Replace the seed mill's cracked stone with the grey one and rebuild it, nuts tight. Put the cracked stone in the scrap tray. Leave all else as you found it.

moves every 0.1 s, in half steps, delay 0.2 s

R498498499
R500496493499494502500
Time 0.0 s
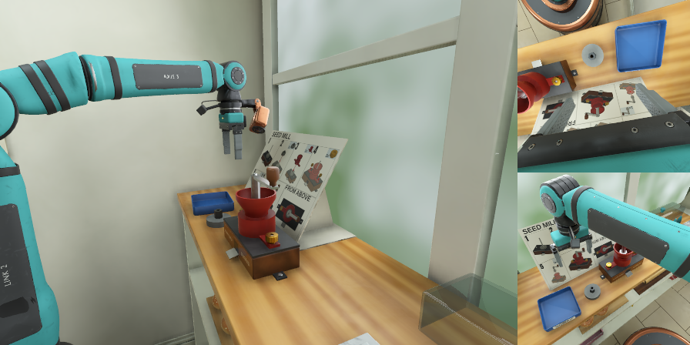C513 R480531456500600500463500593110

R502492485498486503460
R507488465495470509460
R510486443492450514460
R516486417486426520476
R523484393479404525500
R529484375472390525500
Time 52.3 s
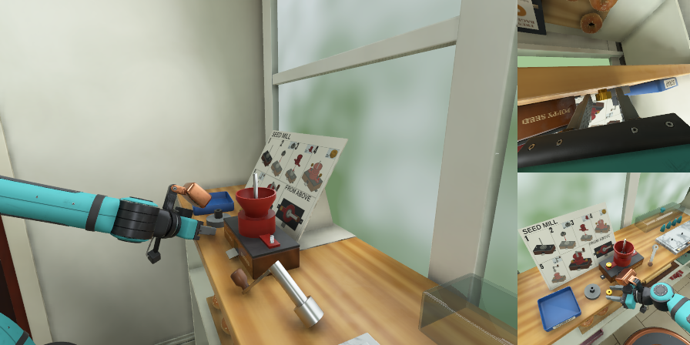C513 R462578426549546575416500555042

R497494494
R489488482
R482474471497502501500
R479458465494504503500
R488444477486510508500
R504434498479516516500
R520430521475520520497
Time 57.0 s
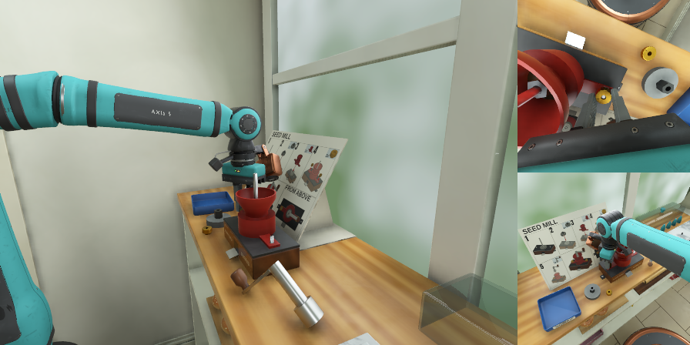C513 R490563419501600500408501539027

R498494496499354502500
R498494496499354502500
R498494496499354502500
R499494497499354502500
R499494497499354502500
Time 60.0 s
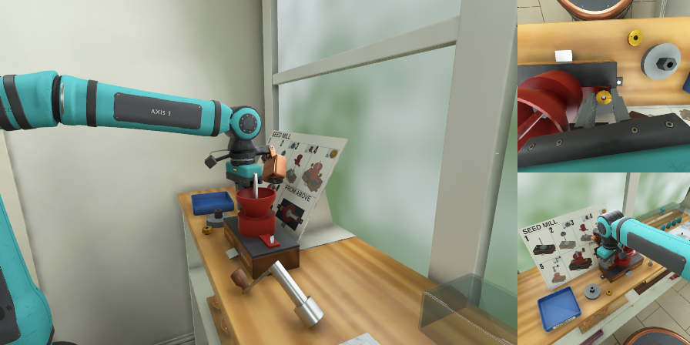C513 R490563419500600500431500572026

R498498499500356500500
R498498499500356500500
R498498499500356500500
R498498499499356502500
R498498499499356502500
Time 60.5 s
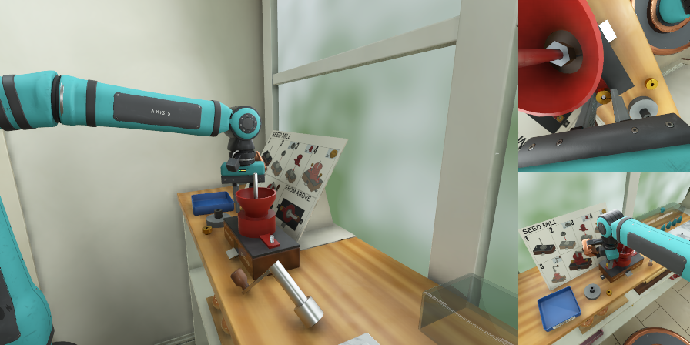C513 R490563419500600500402500478026

R498498499499356502500
R498498499499356502500
R498498499499358502500
R497498498499368502500
R497498498499392502500
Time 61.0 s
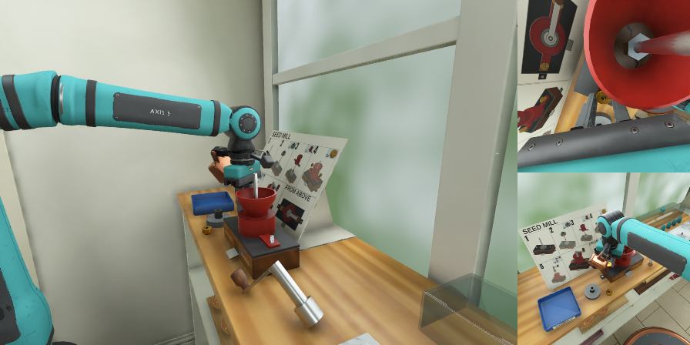C513 R490563419501600500469500405026

R497498498499458502500
R497498498499526502510
R497498498499586502509
R497498498499622502500
R498498499500638500500
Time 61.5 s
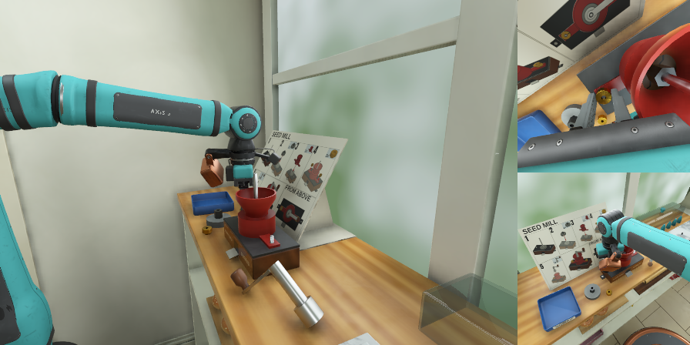C513 R490563419500600500491500400035

R500498500500644500500
R498498499500644500500
R498498499500644500500
R498498499498644499500
R498498499498644499500
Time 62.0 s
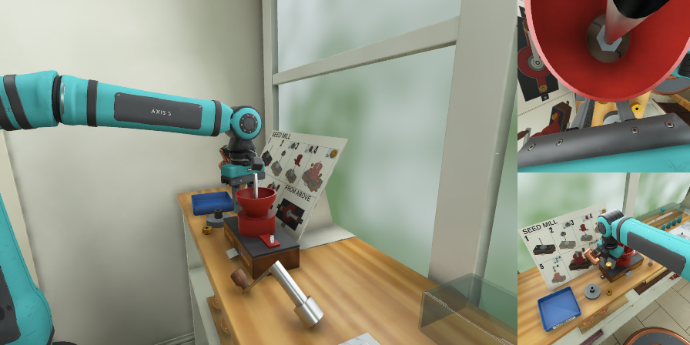C513 R490563419499600500411499455035

R498498499499644497500
R498496499501644498500
R498496499501644498500
R498498499500642500500
R498498499498630499500
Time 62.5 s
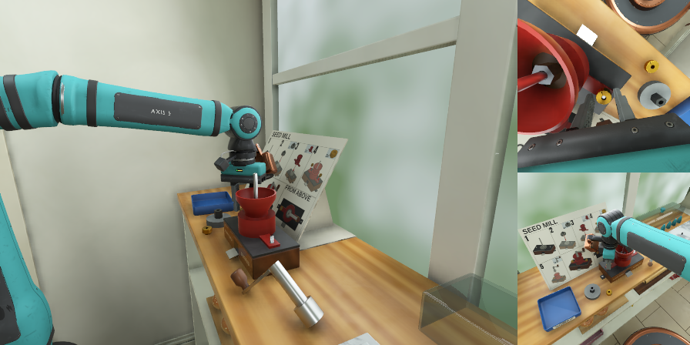C513 R490563419500600500416500554035

R498498499498612499500
R498498499498574499500
R498498499500540500500
hold
hold
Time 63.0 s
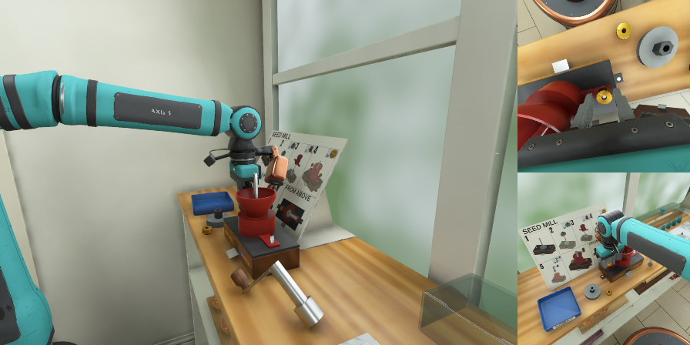C513 R490563419500600500471500596035

hold
hold
R498498499501466498480
R498498499501432498500
R498498499500396500500
R498498499500374500500
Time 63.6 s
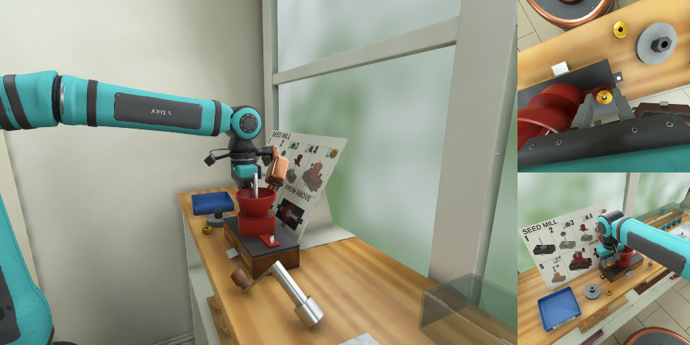C513 R490563419500600500465500594027

R498498499500362500500
R498498499500358500500
R498498499500356500500
R498498499500356500500
R498498499500356500500
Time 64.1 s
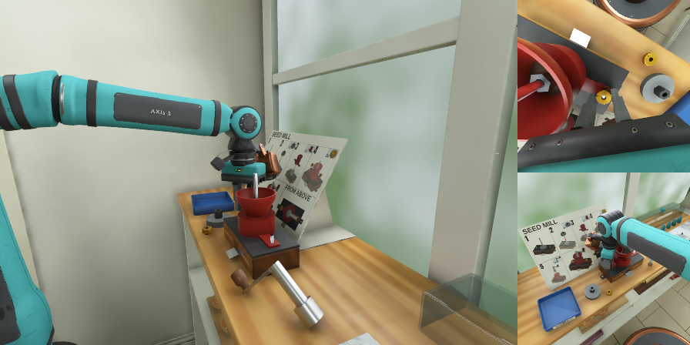C513 R490563419500600500404500529027

R498498499500356500500
R498498499500356500500
R498498499500356500500
R498498499500356500500
R498498499500358500500
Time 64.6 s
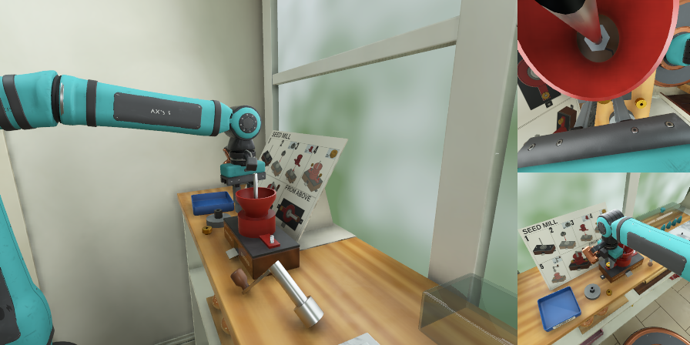C513 R490563419500600500426500433027

R498498499500368500500
R498498499500392500500
R498498499500456500500
R498498499500526500510
R498498499500586500508
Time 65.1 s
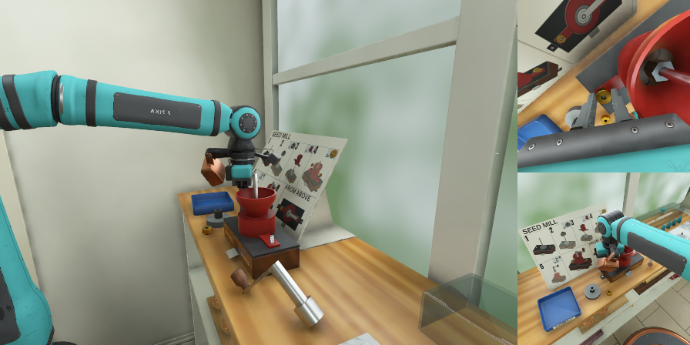C513 R490563419500600500509500400027

R498498499500622500500
R498498499500638500500
R498498499500642500500
R498498499500644500500
R498498499500644500500
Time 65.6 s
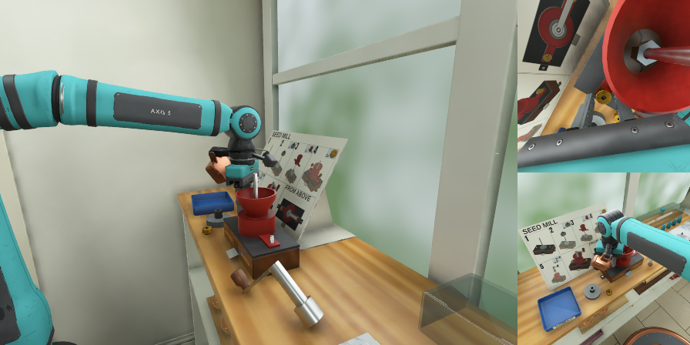C513 R490563419500600500445500416035

R498498499501644498500
R498498499501644498500
R497496498501644498500
R498496499500644500500
R498498499500644500500
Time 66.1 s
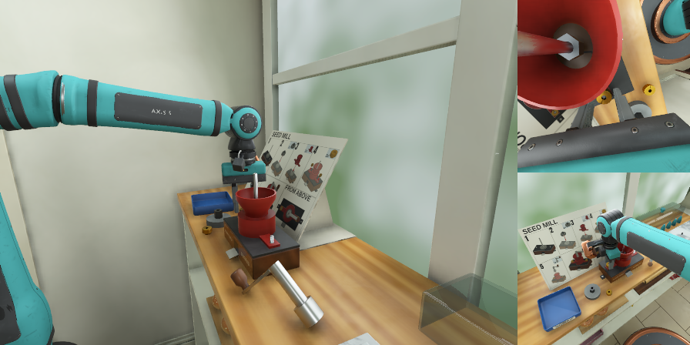C513 R490563419500600500400500505035

R498498499500642500500
R498498499498632499500
R498498499498608499500
R498498499498542499500
R498498499500472500480
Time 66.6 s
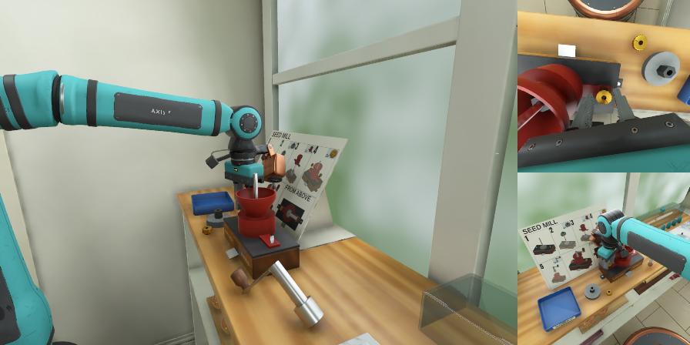C513 R490563419500600500450500587035

R498498499500412500500
R498498499500380500500
R498498499500364500500
R498498499500358500500
R498498499502356501500
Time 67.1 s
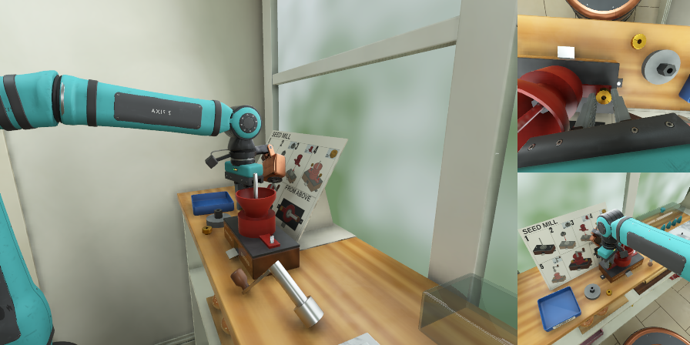C513 R490563419500600499424500565027

R498498499502354501500
R498498499502354501500
R498498499500356500500
R498498499500356500500
R498498499500356500500
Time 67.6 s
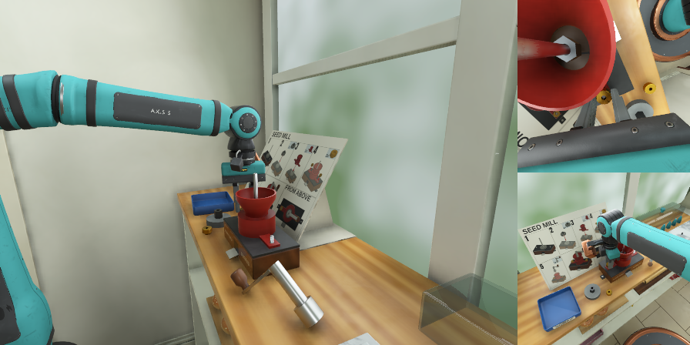C513 R490563419500600500405500468027

R498498499500356500500
R498498499499358502500
R497498498499370502500
R497498498499394502500
R497498498500458500500
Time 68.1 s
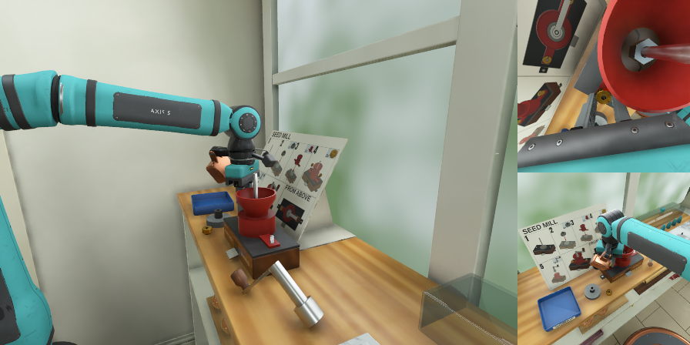C513 R490562419500600500479500402027

R497498498500526500510
R497498498500586500508
R498498499499620502500
R498498499500638500500
R500498500500642500500
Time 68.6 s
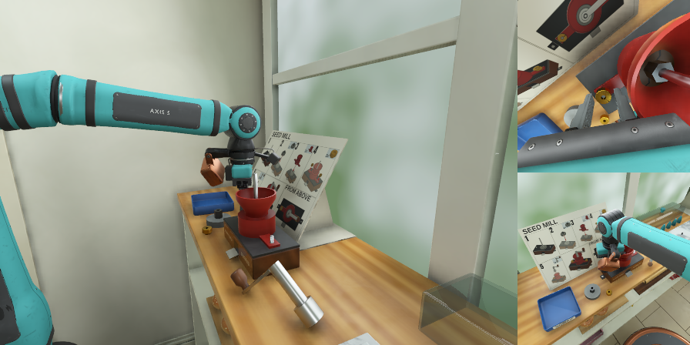C513 R490562419500600500482500402035

R498498499500644500500
R498498499500644500500
R498498499500644500500
R498496499501644498500
R498496499499644497500
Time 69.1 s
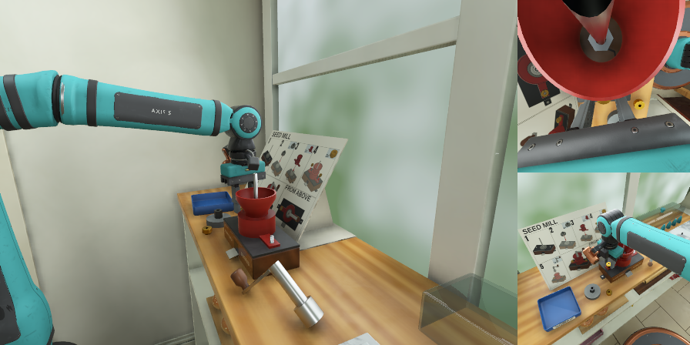C513 R490563419499600500407499464035

R498498499499644497500
R498498499500644500500
R498498499500642500500
R498498499500632500500
R498498499500608500500
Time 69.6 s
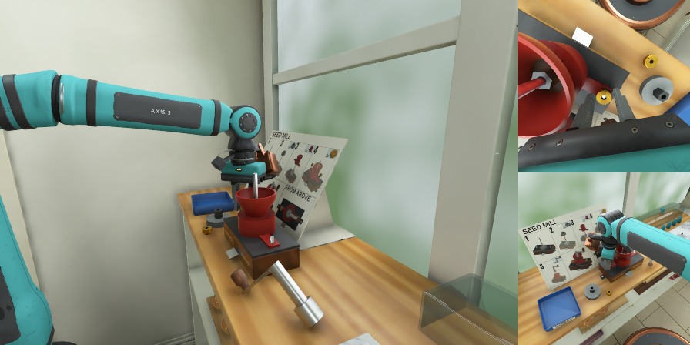C513 R490562419500600500422500562035

R498498499500542500500
R498498499500472500480
R498498499498412499500
R498498499501380498500
R498498499501364498500
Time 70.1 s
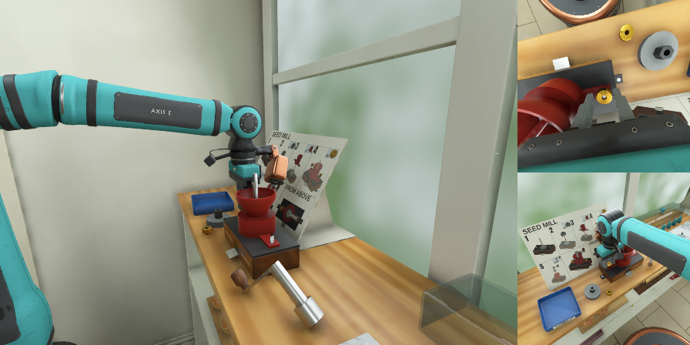C513 R490562419499600500452500588027

R498498499500358500500
R498498499500356500500
R498498499500354500500
R498498499500354500500
R498498499500356500500
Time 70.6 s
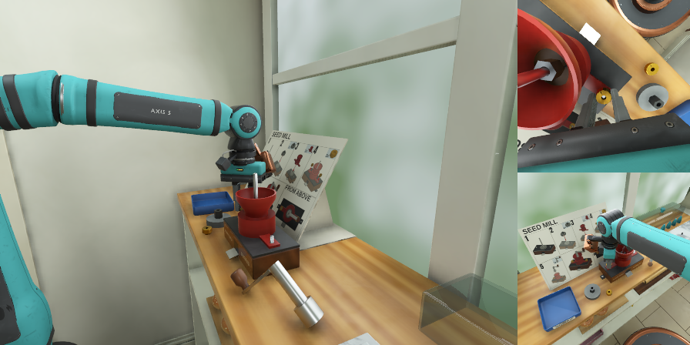C513 R490562419500600500400500509026

R498498499500356500500
R498498499500356500500
R498498499500356500500
R498498499500358500500
R498498499500370500500
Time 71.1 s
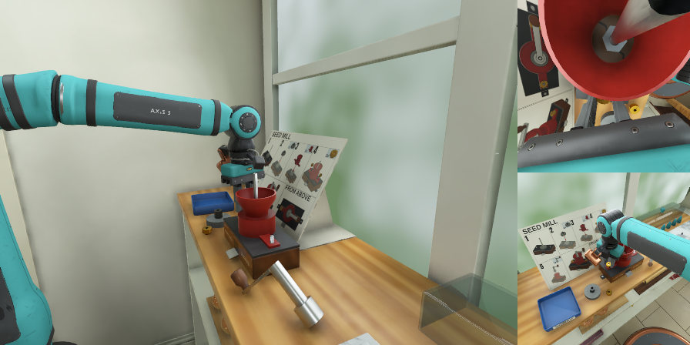C513 R490562419500600500442500419026

R497498498500388500500
R497498498500424500500
hold
hold
hold
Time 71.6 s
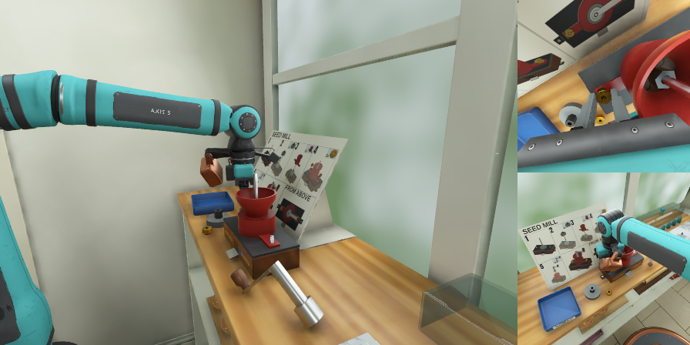C513 R490562419500600500518500402026

hold
hold
R498498499500500500500
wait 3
R498498499500534500510
R497498498500568500509
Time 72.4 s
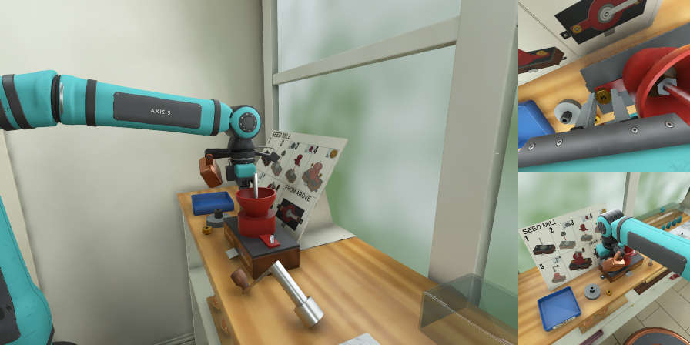C513 R490562419500600500521500402026

R497498498500604500500
R498498499500626500500
R498498499500638500500
R498498499500642500500
R498498499500644500500
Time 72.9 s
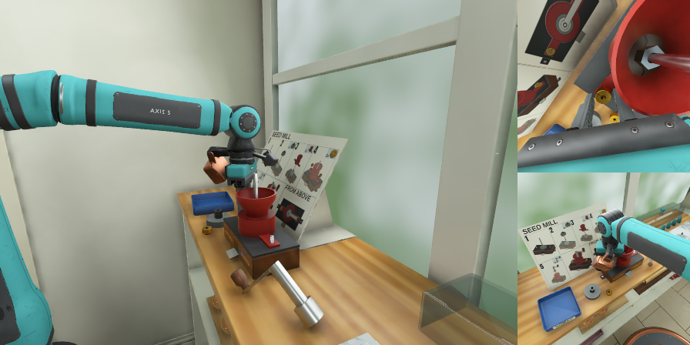C513 R490562419500600499454500411035

R498498499501644498500
R498498499501644498500
R498498499501644498500
R498498499500644500500
R498498499500644500500
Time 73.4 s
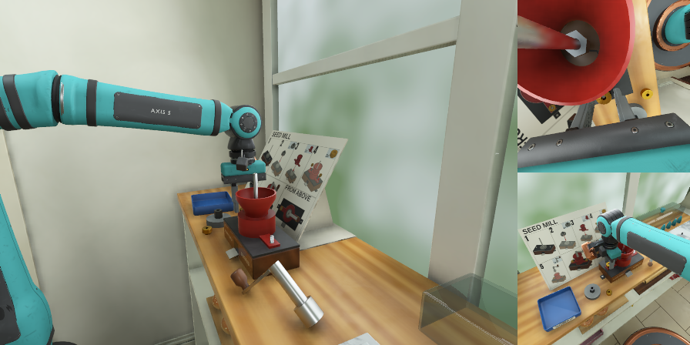C513 R490562419500600500400500494035

R498498499500644500500
R498498499498642499500
R498498499498632499500
R498498499498608499500
R498496499501542498500
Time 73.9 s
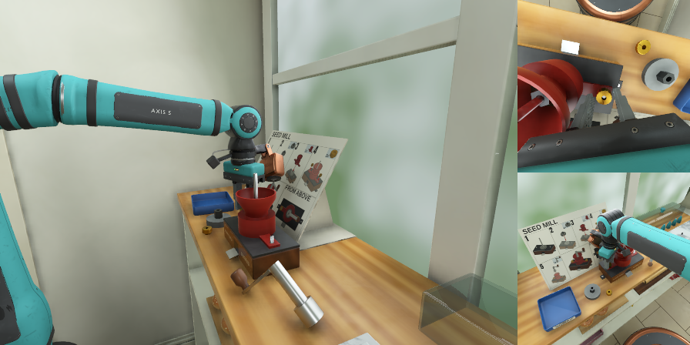C513 R490562419499600500443500582035

R498496499501472498480
R498498499500412500500
R498498499500380500500
R498498499500364500500
R498498499500358500500
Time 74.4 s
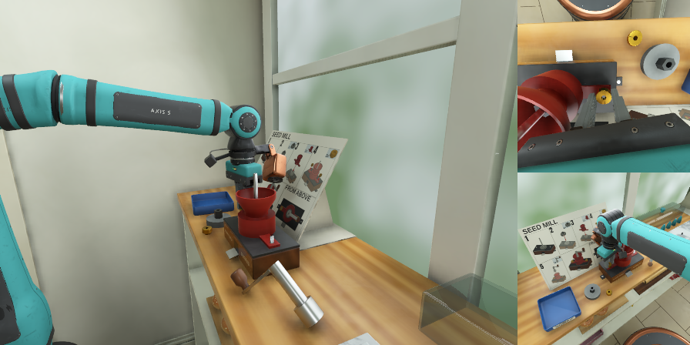C513 R490562419500600500431500572027

R498498499500356500500
R498498499500354500500
R498498499500354500500
R498498499500356500500
R498498499500356500500
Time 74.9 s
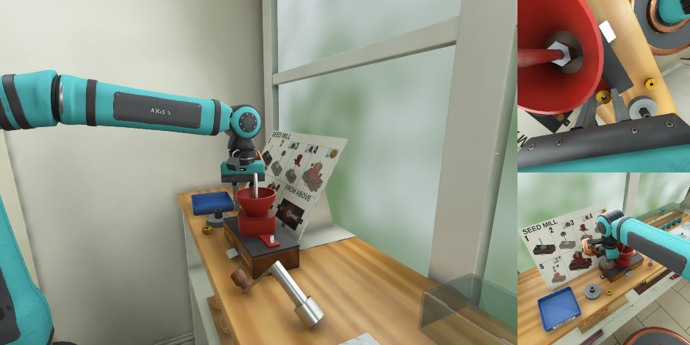C513 R490562419500600500402500478027

R498498499500356500500
R498498499500356500500
R497498498499358502500
R497498498499370502500
R497498498499394502500
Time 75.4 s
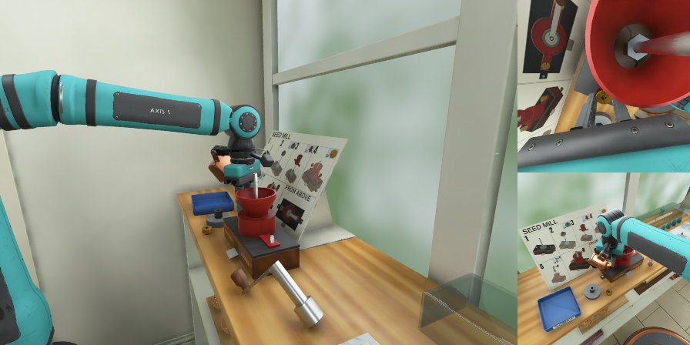C513 R490562419500600500469500405027

R497498498499458502500
R497498498500526500510
R497498498500586500508
R498498499500620500500
R498498499500638500500
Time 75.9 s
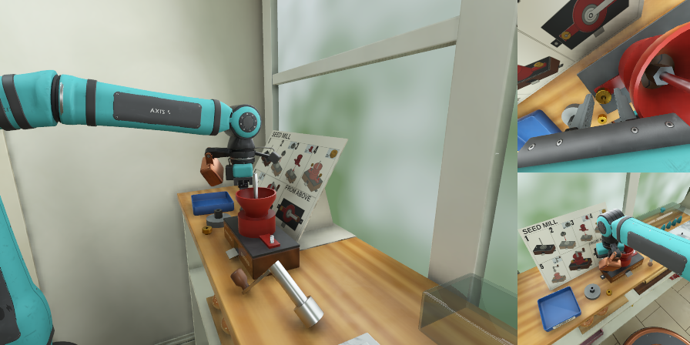C513 R490562419500600500491500400036

R498498499500642500500
R498498499500644500500
R498498499500644500500
R498498499500644500500
R498498499501644498500
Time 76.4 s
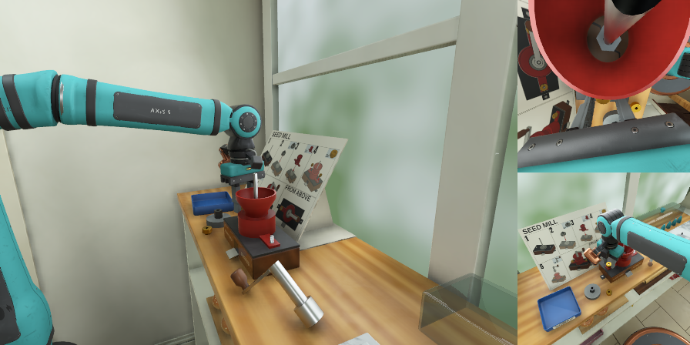C513 R490562419500600499411499455035

R498498499501644498500
R498498499501644498500
R498498499500644500500
R498498499500642500500
R498498499498630499500
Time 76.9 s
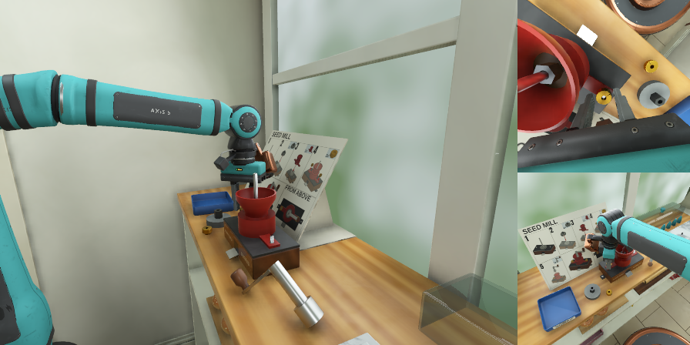C513 R490562419500600500416500554035

R498498499498608499500
R498498499498542499500
R498496499500474500480
R498496499500412500500
R498496499500380500500
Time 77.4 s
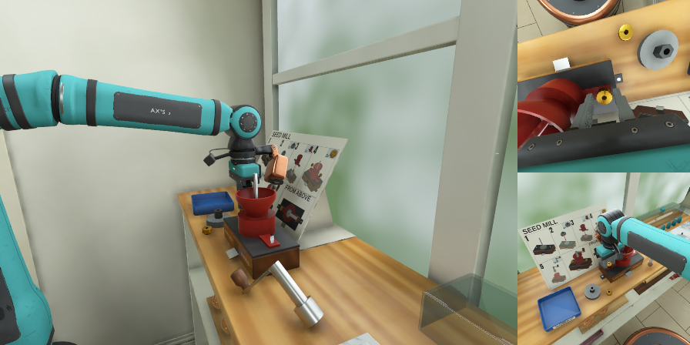C513 R490562419500600500457500590033

R498496499500362500500
R498496499500358500500
R498496499502356501500
R498494499502356501500
R498494499502356501500
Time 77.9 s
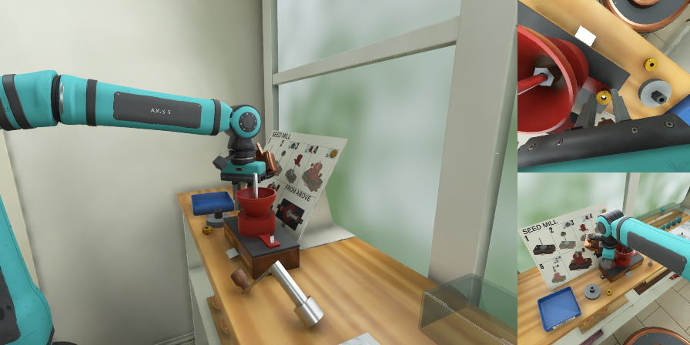C513 R490562419500600499402500519026

R498494499500356500500
R498494499500356500500
R498494499500356500500
R498492499499356502500
R498494499499358502500
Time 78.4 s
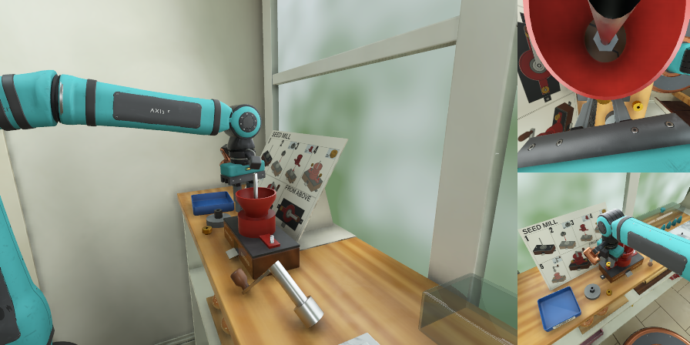C513 R490562419500600500433500425026

R498496499499368502500
R498498499500388500500
R498498499500424500500
hold
hold
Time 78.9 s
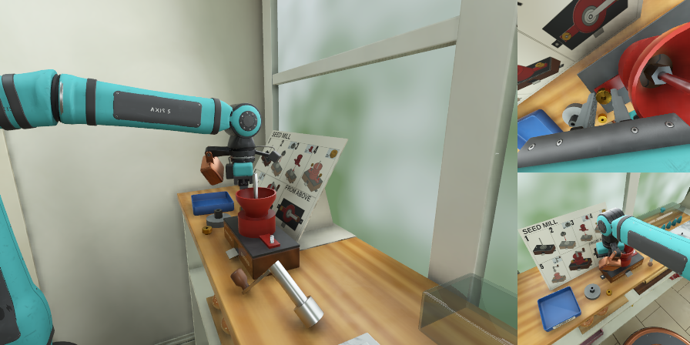C513 R490561419500600500515500401026

hold
hold
hold
R497484498
R497470501
R496456507500502500500
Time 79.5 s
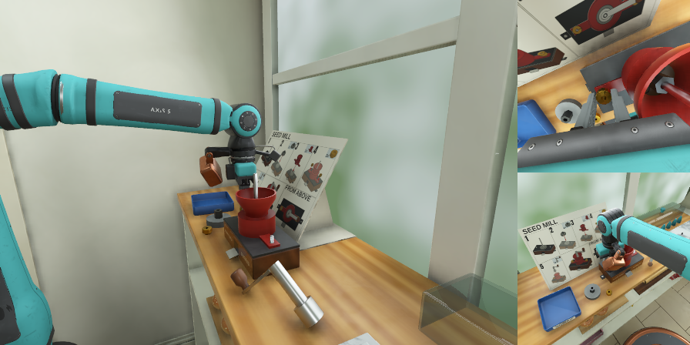C513 R490561419500600500521500402026

R497454521500504500500
R496476546500510500500
R495504571500516500500
R495540592500520500500
R496564599500520500500
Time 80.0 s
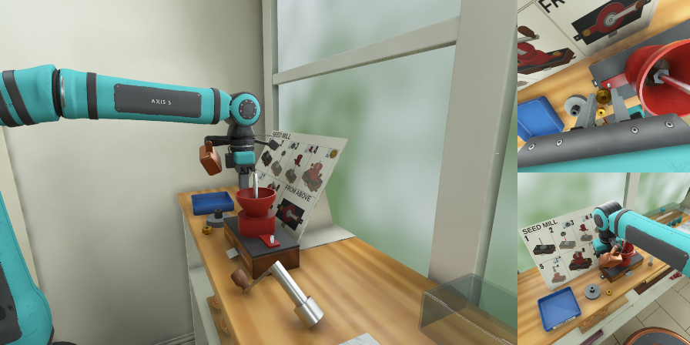C513 R489555425500600499516499401026

R495578585502518501500
R495580560502512501500
R495564532
R496546514
R498524503501502498500
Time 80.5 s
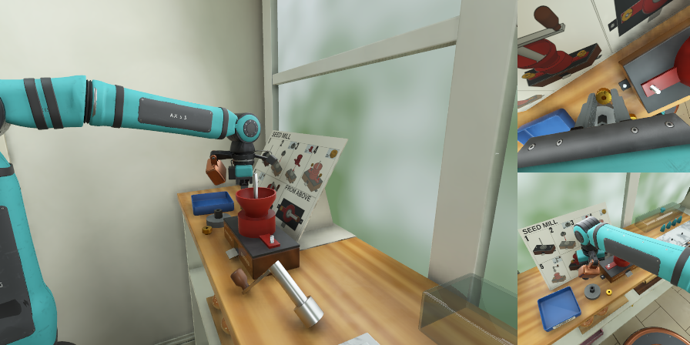C513 R489570441500600499505499400026

hold
hold
hold
R498512499
R498524499
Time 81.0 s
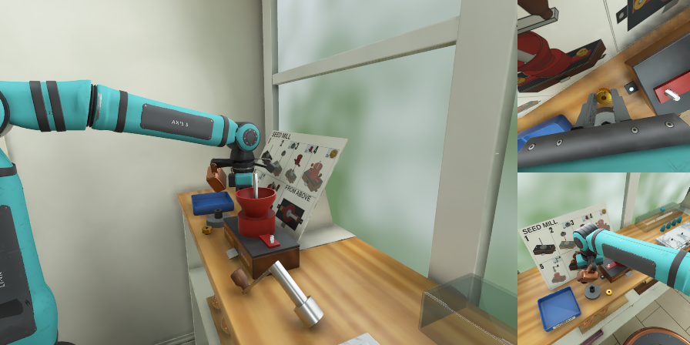C513 R489573442500600500504500400026

R498530499
R498526499
R498516499
hold
hold
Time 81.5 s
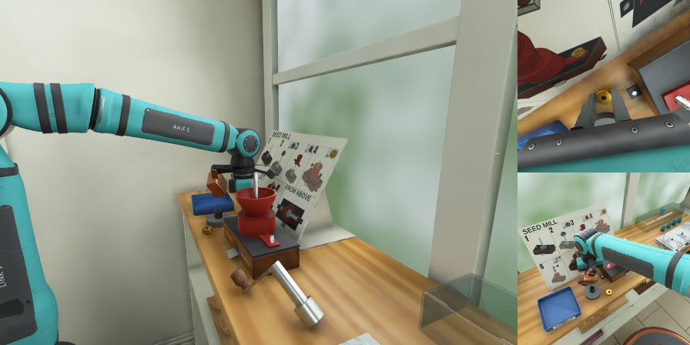C513 R489578442500600500504500400026

hold
R498498499
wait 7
R498498499500500500514
hold
hold
hold
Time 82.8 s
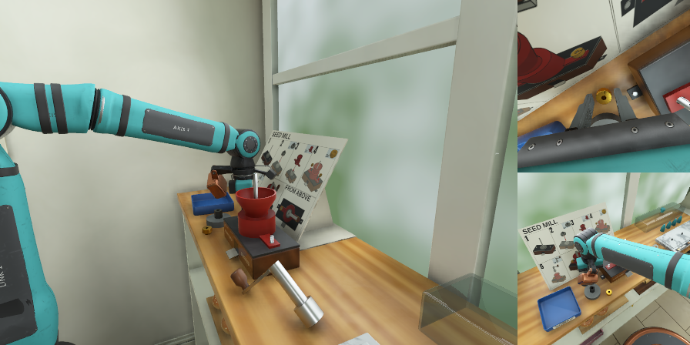C513 R489578442500600499504499400040

R498494499
R498486499
R499470497
R499440490502502501500
R496410479502506501500
R491386460501514503500
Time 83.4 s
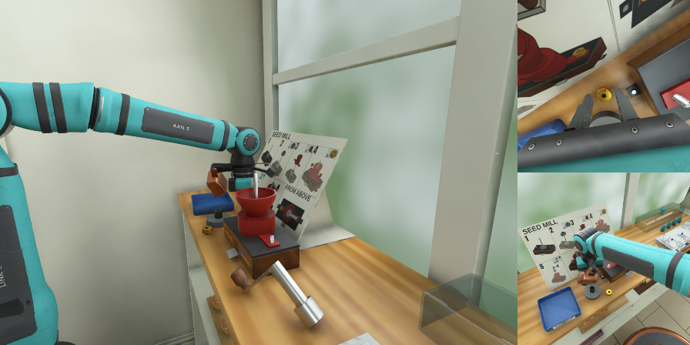C513 R489574442500600500504500400040

R489374440501522503500
R485374422500528504500
R486378409500532504500
R492388398500534504500
R504400389499536502540
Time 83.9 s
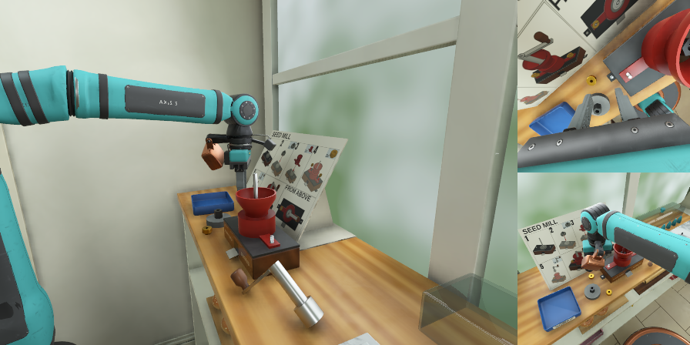C513 R487550430498600501489501401040

R524426387498534499540
R541454390497530498540
R552490398498524496540
R552520415498520496528
R538548439
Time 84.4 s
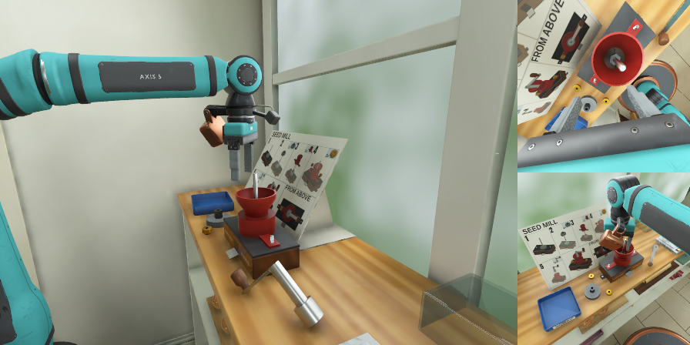C513 R492536408498600501467500406103

R524562463498508496500
R511558481
R504542493
R499522497
R498510499
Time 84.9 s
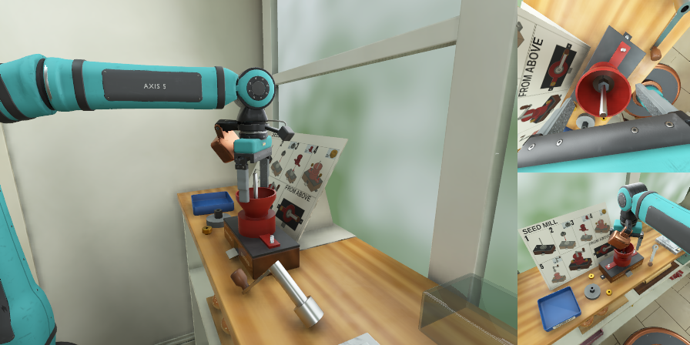C513 R498546399500600500461500408110

hold
hold
hold
R499498502500500500495
R499496502500498500470
hold
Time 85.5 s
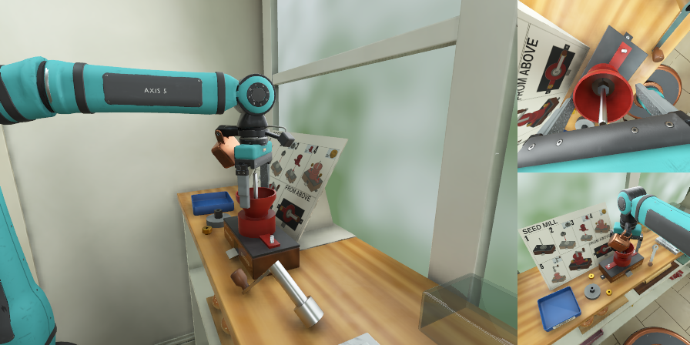C513 R498548399500600500461500408110

hold
hold
R498494499
R498482499
R498466499
R497432501
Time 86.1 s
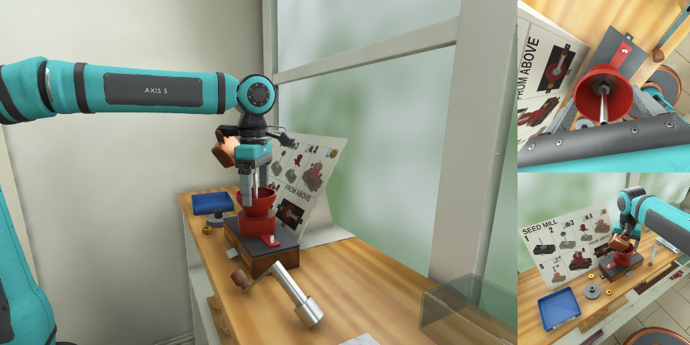C513 R498548400500600500462500408093

R497404501
R500380500
R500368500
R501364498
R502364497
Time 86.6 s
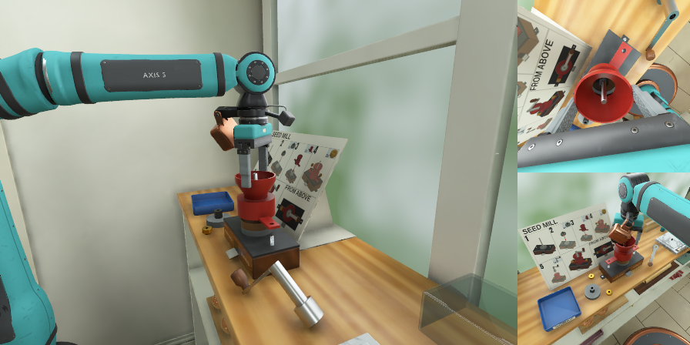C513 R498532400500600500462500408093

R513380486
R528402475
R553444457
R573484443
R587526430
